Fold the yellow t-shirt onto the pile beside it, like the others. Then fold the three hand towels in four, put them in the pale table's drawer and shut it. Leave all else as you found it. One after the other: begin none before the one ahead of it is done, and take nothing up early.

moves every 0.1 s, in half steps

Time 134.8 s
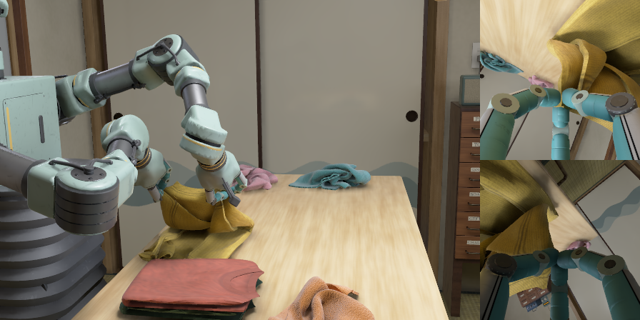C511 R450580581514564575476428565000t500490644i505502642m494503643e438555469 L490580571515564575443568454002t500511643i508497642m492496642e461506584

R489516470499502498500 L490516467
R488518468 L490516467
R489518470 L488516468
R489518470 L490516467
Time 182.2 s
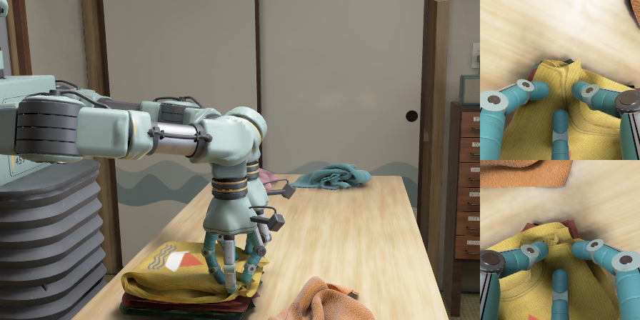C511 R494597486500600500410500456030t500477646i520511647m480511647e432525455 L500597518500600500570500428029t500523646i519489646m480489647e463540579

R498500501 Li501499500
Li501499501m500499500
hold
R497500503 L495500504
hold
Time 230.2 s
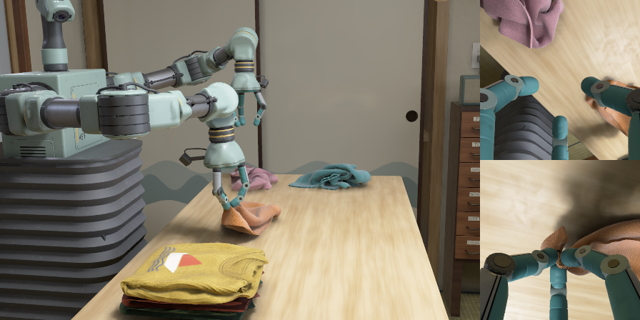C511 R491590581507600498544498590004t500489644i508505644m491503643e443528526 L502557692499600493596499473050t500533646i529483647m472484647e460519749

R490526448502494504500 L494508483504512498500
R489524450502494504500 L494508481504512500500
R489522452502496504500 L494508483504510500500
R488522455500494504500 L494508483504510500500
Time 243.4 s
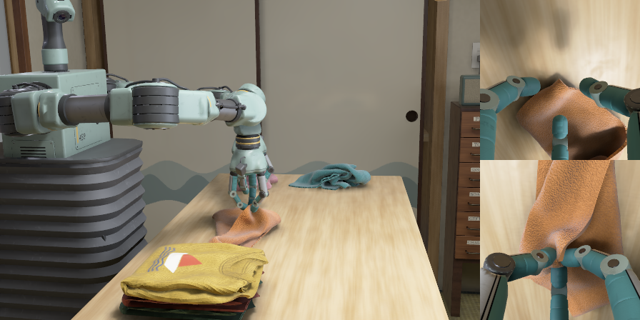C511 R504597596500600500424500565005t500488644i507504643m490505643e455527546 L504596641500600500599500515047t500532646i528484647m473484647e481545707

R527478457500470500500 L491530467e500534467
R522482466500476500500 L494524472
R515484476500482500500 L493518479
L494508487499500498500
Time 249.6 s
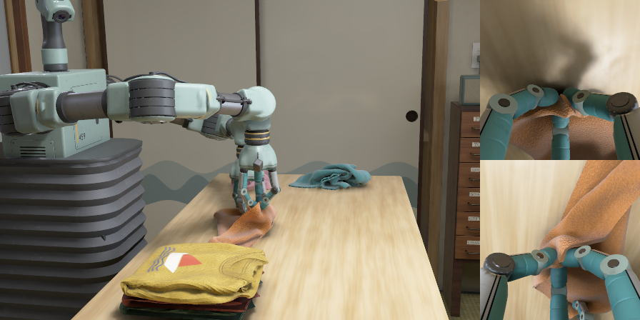C511 R509593589500600500414500551005t500488644i507504643m490504643e454524545 L501611634496599490599505515005t500512643i509495643m491496642e478560705

R497492497500496500500 L497488499504502498500
R497488497500492500500 L497478499505504498500
R494486496500490500500 L498468501507506497500m521511485
R492482497500488500500 L501458502509508496500
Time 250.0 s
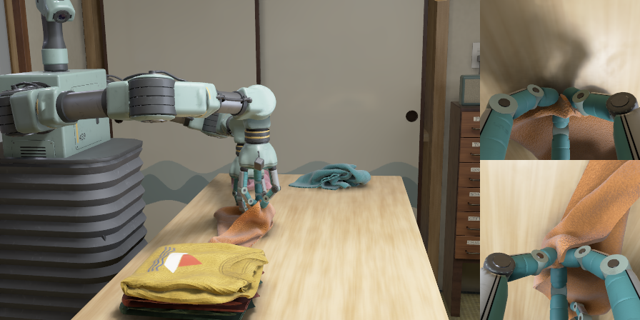C511 R508592589500600500412500548005t500489644i507504643m490504643e454523544 L501609634497600493599504513005t500512644i509495643m491496642e479557704

R490478498500484500500 L501448502509510496500
R489472496500480500500 L501440502509512496500
R489466496500476500500 L499434503509514496500
R486458493499472498500 L500430504507514497500
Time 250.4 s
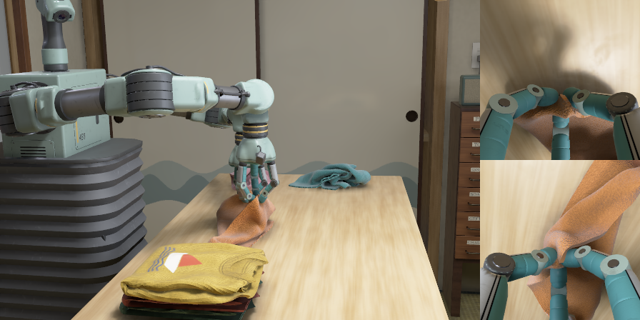C511 R507588588500600500408500539005t500489644i507505643m490504643e453520543 L502600634499600498600501507005t500512644i509495643m492496642e481549702

R483454492500470500500 L499426507504516498500i478513484
R480450489500468500500 L497424508500516500500
R477446488500466500500 L498422510500518500500t500483490
R475444489500466500500 L498424510500518500500
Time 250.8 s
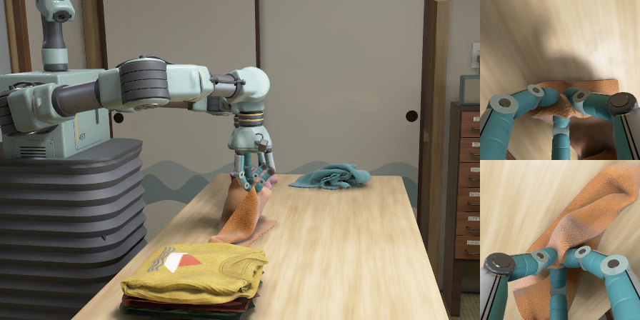C511 R505581587500600500402500522005t500489644i507505643m490504643e451514541 L502588635500600500600500498005t500512644i509495643m491497643e482539702

R473440488500466500500 L498424510500518500500
R472440491500466500500 L498424510500518500500
R470438492500466500500 L496424511500518500500
R472438495500466500500 L496424511500518500500
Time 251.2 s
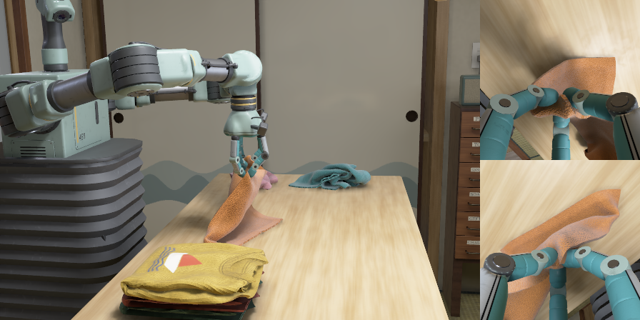C511 R501573585500600500400500505005t500489644i507505643m489503643e447508538 L502578637500600500599500489005t500512644i509495643m491497643e482530704

R470436496500468500500 L496426511500516500500
R470438501498470501500 L496426511500516500500e497452497
R470438502500474500500 L493426510500516500500
R469438505500476500500 L489426509500516500500
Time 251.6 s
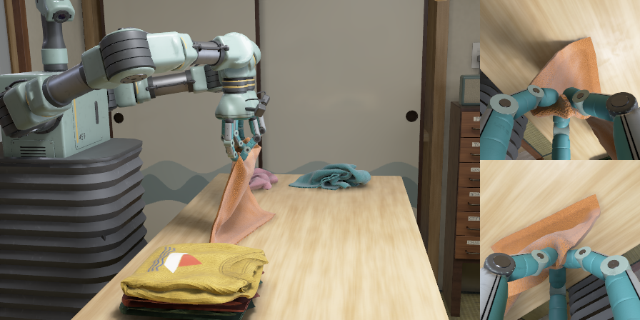C511 R496561585500600500401500485005t500489644i506505643m489503644e444501537 L501564638500600500598500478005t500512644i508495643m491497643e482521704

R468436508500478500500 L484428509500514500500
R467434509500480500500 L481430511500514500500
R467434509500482500500 L478430510500514500500
R465434509500482500500 L474428512500514500500
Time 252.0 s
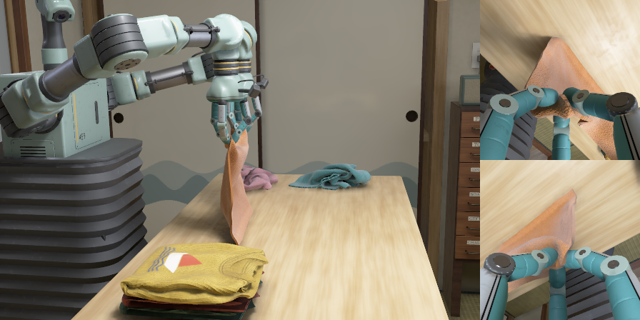C511 R491551586501600500404501473005t500489644i506506643m489503644e440494536 L499553640500600499595500470005t500512644i508495643m491497643e480513705

R463434510498482501500 L473428512500514500500
R463432510498480501500 L469430514500514500500
R461432511500480500500 L466430513500514500500
R461434511500480500500 L466432513500514500500
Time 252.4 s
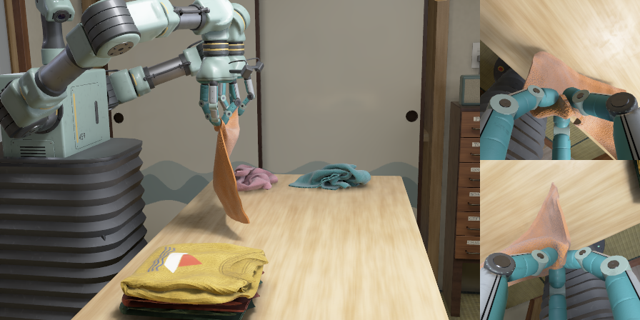C511 R485540587500600500407500463005t500489644i506506643m489503644e436487537 L495541642500600499593500462005t500512644i508495643m491497643e477504707

R462436508500482500500 L468434512501512502500
R466440507500484500500 L472440511500512500500
R470446507501486502500 L475444509500510500500
R475454507500488500500 L479452507500510500500
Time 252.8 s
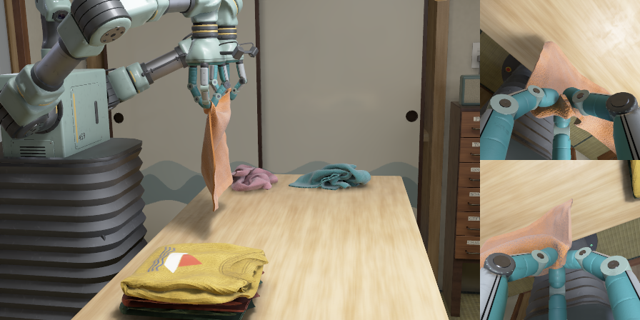C511 R480531589500600500411500454005t500489644i506506643m489503644e432481537 L490531644500600499590500456005t500512644i508495643m491497643e474496708

R478462505500490500500 L481460506
R483470506500492500500 L485468505500506500500
R486476504500494500500 L489476505
L493484503500504500500
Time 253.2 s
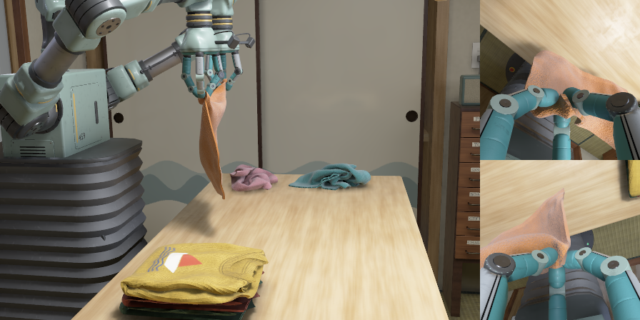C511 R477525590500600500414500449005t500489644i506506643m489503644e430478538 L488526645500600499588500452005t500512644i508495643m491497643e472492709

hold
hold
hold
hold
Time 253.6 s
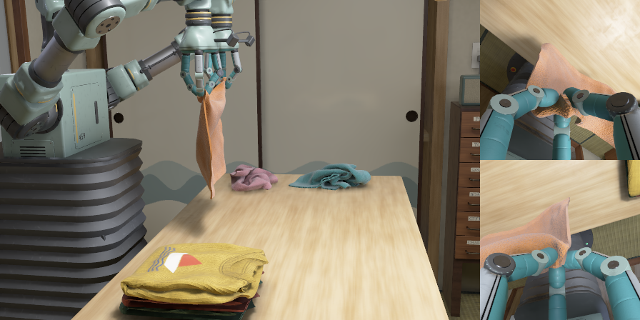C511 R477525590500600500414500449005t500489644i506506643m489503644e430478538 L487525645500600500588500452005t500512644i508495643m491497643e471491709

hold
hold
R496498502
hold
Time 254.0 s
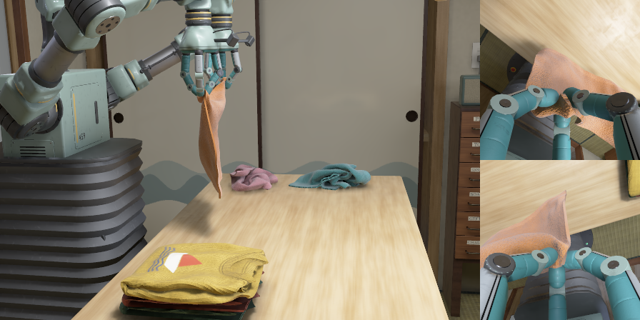C511 R477525590500600500414500449005t500489644i506506643m489503644e430478538 L487525645500600500588500452005t500512644i508495643m491497643e471491709

hold
hold
hold
hold
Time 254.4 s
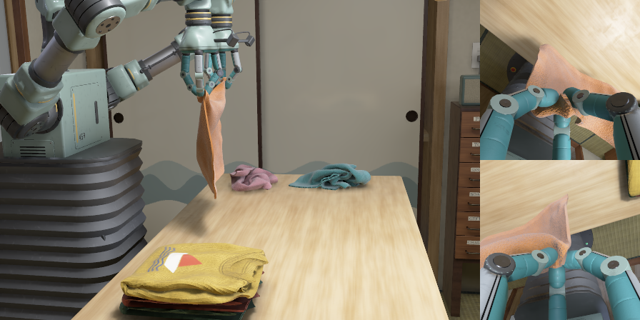C511 R477525590500600500414500449005t500489644i506506643m489503644e430478538 L487525645500600500588500452005t500512644i508495643m491497643e471491709

hold
hold
hold
hold
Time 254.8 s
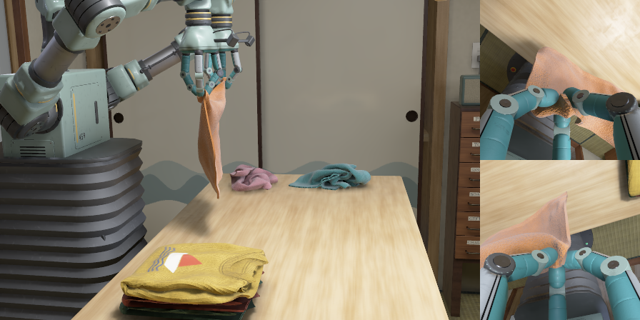C511 R477525590500600500414500449005t500489644i506506643m489503644e430478538 L487525645500600500588500452005t500512644i508495643m491497643e471491709

hold
hold
hold
hold
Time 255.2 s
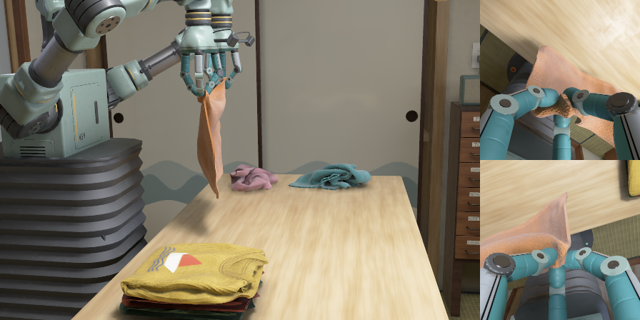C511 R477525590500600500414500449005t500489644i506506643m489503644e430478538 L487525645500600500588500452005t500512644i508495643m491497643e471491709

hold
hold
hold
hold
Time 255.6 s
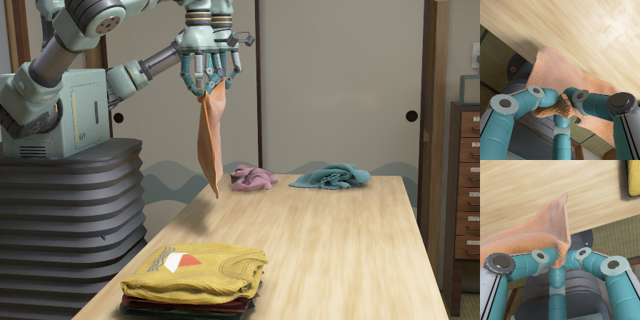C511 R477525590500600500414500449005t500489644i506506643m489503644e430478538 L487525645500600500588500452005t500512644i508495643m491497643e471491709

hold
hold
hold
hold
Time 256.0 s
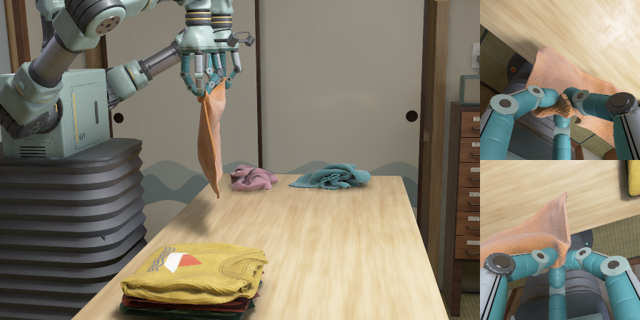C511 R477525590500600500414500449005t500489644i506506643m489503644e430478538 L487525645500600500588500452005t500512644i508495643m491497643e471491709

hold
hold
hold
B500496500
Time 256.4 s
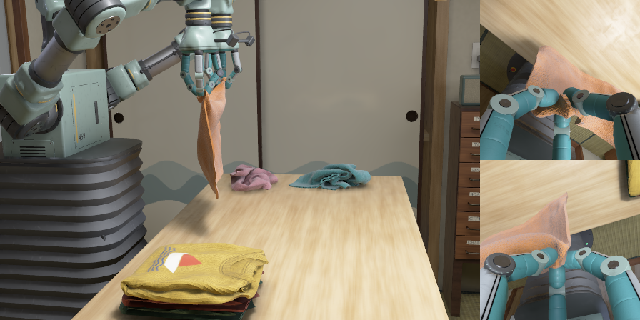C511 R477525590500600500414500449005t500489644i506506643m489503644e430478538 L487525645500600500588500452005t500512644i508495643m491497643e471491709

B502485500
B504470501
B505455501
B506446501
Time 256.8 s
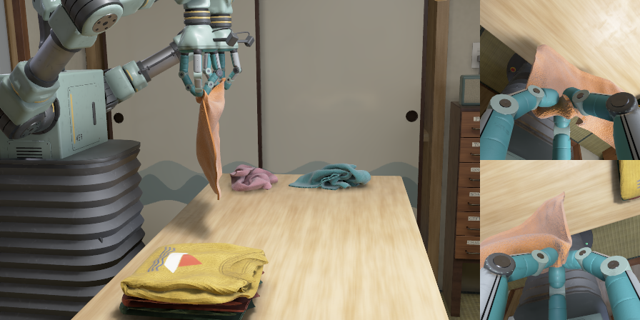C511 R476524582500600499414500449005t500489644i506506643m489503644e429478528 L487525637500600499588500452005t500512644i508495643m491497643e471491698

B506442501
B506446501
B505455501
B504470501
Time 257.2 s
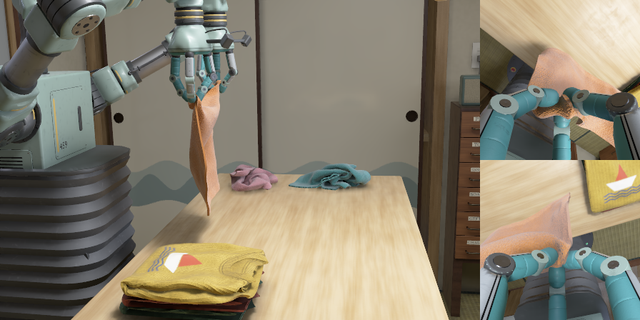C511 R474525556500600501414501449005t500489644i506506642m489503644e428478507 L485525612500600500588500452005t500512644i508495643m491497643e469491677

B502487501
hold
hold
hold
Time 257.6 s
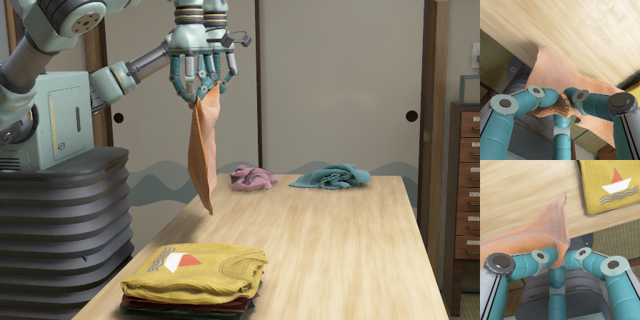C511 R475525557500600500414500448005t500489644i506506643m489503644e428478505 L485525612500600499588500452005t500512644i508495643m491497643e468492675

R496498491
L496496486502500499500
hold
hold
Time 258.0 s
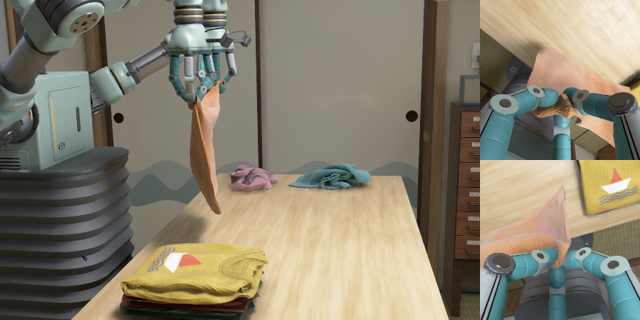C511 R474525555500600500414500448005t500489644i506506642m489503644e428478504 L485525610500600500588500452005t500512644i508495643m491497643e468491674

hold
hold
hold
hold
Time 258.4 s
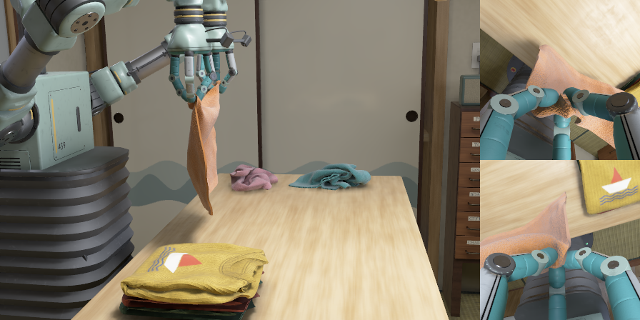C511 R474525556500600500414500448005t500489644i506506642m489503644e428478504 L485525611500600500588500452005t500512644i508495643m491497643e468491674

hold
hold
hold
hold
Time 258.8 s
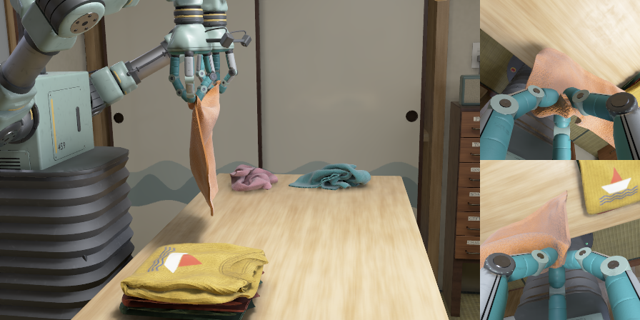C511 R474525556500600500414500448005t500489644i506506642m489503644e428478504 L485525611500600500588500452005t500512644i508495643m491497643e468491674

R492498501 L492498501
R487500501 L487500501
R480500500 L481500502
R476500500 L477500502
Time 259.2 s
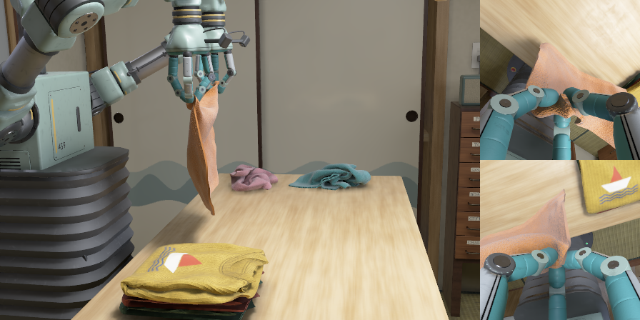C511 R473525556500600500414500448005t500489644i506506642m489503644e427478503 L484525611500600500588500452005t500512644i508495643m491497643e468492675

R471500500 L473500503
R465502500 L467500504
R459502501 L460502505
R452504502 L454502505
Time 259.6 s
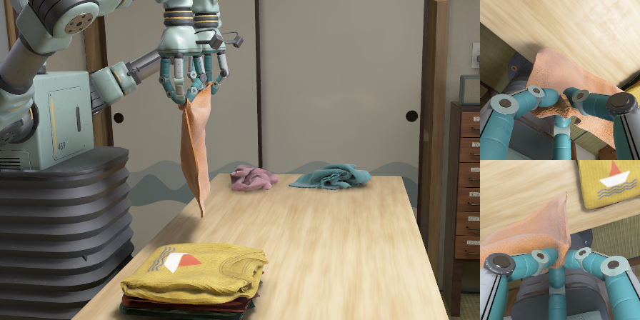C511 R469525556500600500414500448005t500489644i506506642m489503644e426478501 L480525611500600500588500452005t500512644i508495643m491497643e468492676

R448504502 L450504505
R446504502 L447504504
R448506502 L449506503
R452506502 L453506504
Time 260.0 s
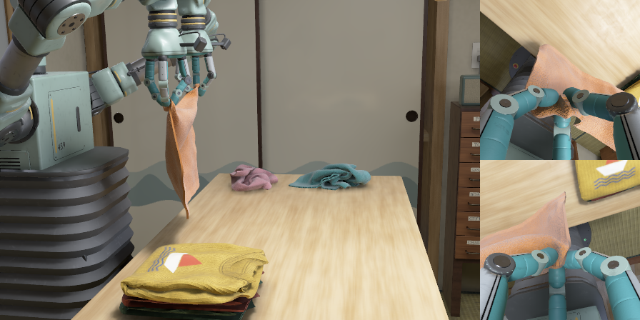C511 R460526556501600500414501448005t500489644i506506642m489503644e423479497 L471527612500600500588500452005t500512644i508495643m491497643e469494677

R463512501 L464510503
R474516501 L475514503
R487528499 L486526502
R494540501 L494540501
